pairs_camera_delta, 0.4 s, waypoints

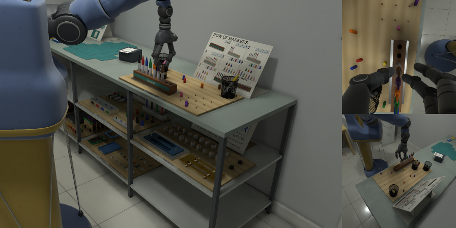R -36 -266 1720, -3 91 41, -74 25 -63, 29, tips 0 -21 176, 15 45 178, -15 18 177. Base. Camera 1462, 4 -90 -43

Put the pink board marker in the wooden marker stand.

position x=+0 y=-10 z=-3 grip=+3 thumb thumb_x=+0 thumb_y=-2 thumb_z=+0 index index_x=+0 index_y=+0 index_z=+0 middle middle_x=+0 middle_y=+2 middle_z=+0 | base forward=+0 left=+0 turn_left=+0.0
